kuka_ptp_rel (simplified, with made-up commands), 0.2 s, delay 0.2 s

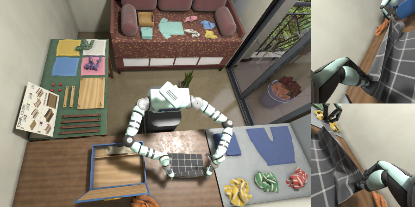R joints 94 47 -80 94 59 -58 80, 644 -35 117, 21 9 -97, 90 37 23, 0, tips 12 35 104, 22 39 105, 2 38 106. L joints 75 70 -59 89 96 -51 20, 651 250 123, 11 -6 -99, -85 51 -12, 0, tips 10 -32 106, 16 -41 105, 4 -45 106. Torso joints 162. Base. Camera 720 -303 1580, -44 13 -89, 10 99 9

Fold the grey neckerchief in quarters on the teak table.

R: PTP_REL {A1 -2.22, A2 0.75, A3 0.20, A4 5.39, A5 -3.35, A6 -3.24, A7 4.51}
L: PTP_REL {A1 -4.02, A2 3.44, A3 0.67, A4 5.72, A5 -2.97, A6 4.02, A7 0.44}
